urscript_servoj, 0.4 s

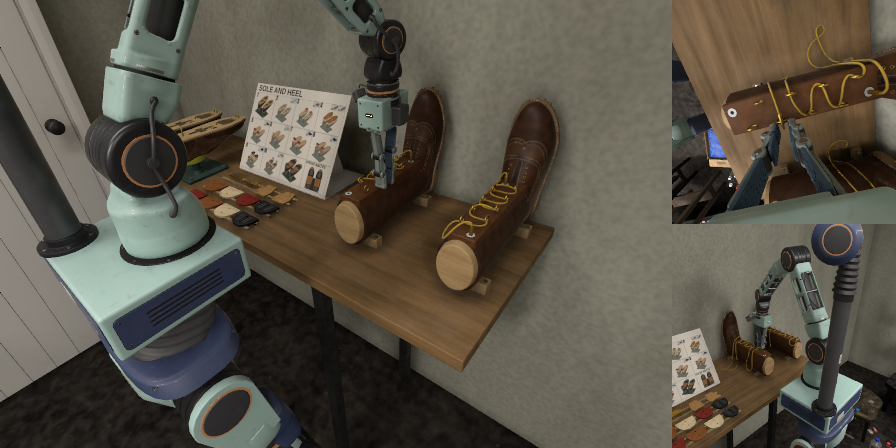R joints 4 26 -13 110 8 45 -111, 476 -110 160, 1 0 -100, 100 0 1, 16. Torso joints 438. Base. Camera -147 -558 534, 60 59 -54, 66 -75 -8
servoj([0.0639, 0.4521, -0.2200, 1.9145, 0.1392, 0.7797, -1.9343])
rq_move(226)
set_torso([0.438])
set_base([0.000, 0.000, 0.0000])

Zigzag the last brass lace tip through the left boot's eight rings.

rq_move(255)
set_base([0.000, 0.000, 0.0001])
